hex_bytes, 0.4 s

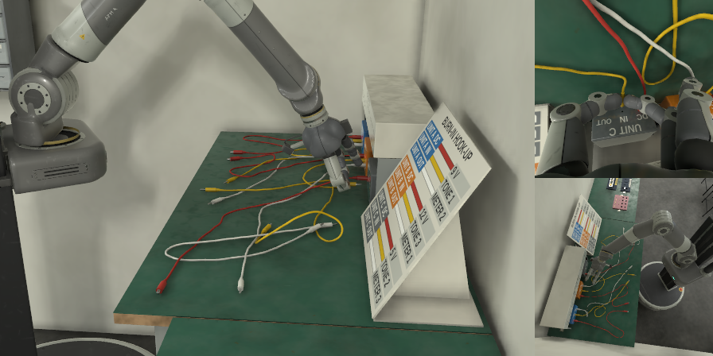R 188 529 1389, 43 90 12, 10 -18 98, 1, tips 0 -15 159, 30 103 173, 0 10 162, -30 94 176. Base. Camera 560, 0 35 94, 100 0 0

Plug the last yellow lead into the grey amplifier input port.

7B080E818800800800FFF800800800800800800800800800800800800800800800
